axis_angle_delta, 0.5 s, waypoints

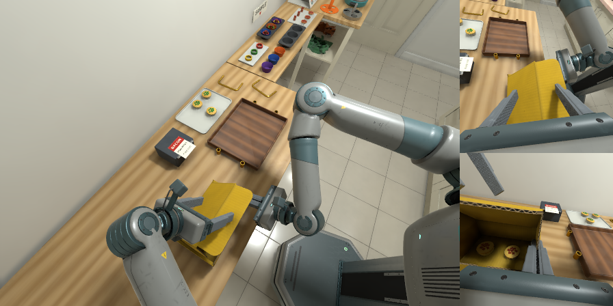R 636 -54 101, 86 -17 -48, -20 -98 0, 3. L 672 48 215, -34 -52 -78, -94 19 28, 96. Base. Camera 595 195 810, 14 -49 -86, -94 -34 4

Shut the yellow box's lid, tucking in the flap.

right position: 0.1 0.0 0.1; rotation: -0.09 0.91 -0.40 0.5; gripper: 0.3
left position: 0.8 -0.2 -5.1; rotation: 0.24 0.97 0.01 4.3; gripper: 9.5
base: 0.0 0.0 0.0
